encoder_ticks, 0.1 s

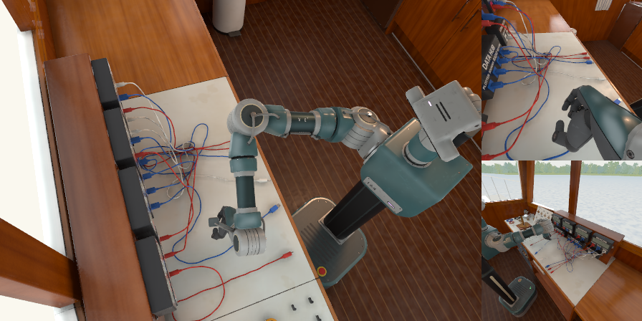R joints 104 37 -117 98 -94 104 31, 529 -245 914, 42 -27 -87, -78 -60 -19, 11, tips 17 28 106, 17 66 108, 6 43 73, -10 41 64, -22 40 57. Torso joints 647. Base. Camera 740 -7 1985, -35 -30 -89, -77 64 8
3229,2471,711,3162,981,3232,2404,11,17,28,106,17,66,108,6,43,73,-10,41,64,-22,40,57,647,0,0,2048

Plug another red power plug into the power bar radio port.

3222,2573,749,3181,1102,3243,2582,11,18,29,106,17,66,108,6,44,73,-10,40,65,-21,40,59,647,0,0,2048
